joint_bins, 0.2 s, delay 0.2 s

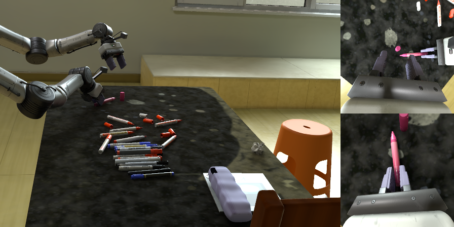R joints 56 4 -73 78 -142 55 23, 583 151 25, 45 51 -73, 75 -66 0, 15. L joints 52 35 -30 79 -107 80 -34, 668 270 150, 37 -53 -76, -82 -58 0, 48. Torso joints 237. Base. Camera 499 -1872 654, 18 93 -32, 98 -17 6

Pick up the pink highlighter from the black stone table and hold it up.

132 129 128 138 121 138 134 0 128 128 128 128 128 128 128 130 128 128 128 128
